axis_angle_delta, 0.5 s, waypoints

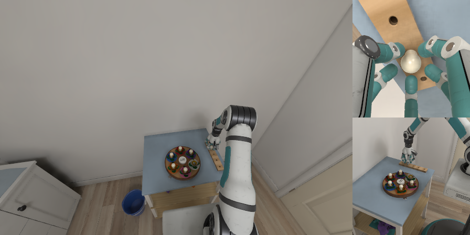R 603 -203 51, 0 0 -100, 96 26 0, 38, tips 0 -27 147, 26 -8 146, 16 22 147, -16 22 146, -25 -9 147. Base. Camera 28 175 873, 77 -10 -63, -13 -99 0

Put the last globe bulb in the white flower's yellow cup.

position: 0.0 0.0 -0.7; rotation: -0.23 -0.96 0.18 0.1; gripper: 3.3; thumb: 0.0 0.3 0.0; index: -0.3 0.0 0.0; middle: -0.2 -0.3 0.0; ring: 0.2 -0.2 0.0; little: 0.3 0.1 0.0
base: 0.0 0.0 0.0
